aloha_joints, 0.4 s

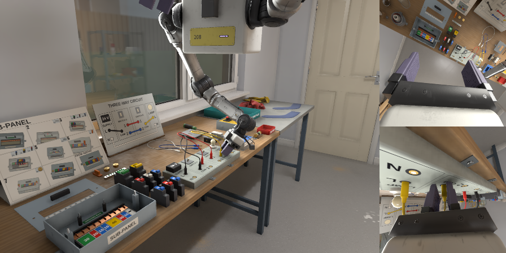R joints -29 -5 -66 74 -60 -90 122, 4 36 853, 39 -44 -81, 68 73 -6, 19. L joints 104 35 -84 112 -76 71 4, 468 40 1447, 12 -43 -89, -96 -27 0, 94. Torso joints 768. Base. Camera 1057 553 1336, -79 -54 -29, -56 83 0
[1.811, 0.611, -1.472, 1.953, -1.326, 1.248, 0.073, 1.00, -0.501, -0.082, -1.153, 1.296, -1.047, -1.579, 2.133, 0.20, 0.768, 0.000, 0.000, 0.000]

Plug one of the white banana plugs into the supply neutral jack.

[1.811, 0.611, -1.472, 1.954, -1.327, 1.247, 0.073, 1.00, -0.509, -0.088, -1.158, 1.301, -1.055, -1.589, 2.131, 0.34, 0.769, 0.000, 0.000, 0.000]
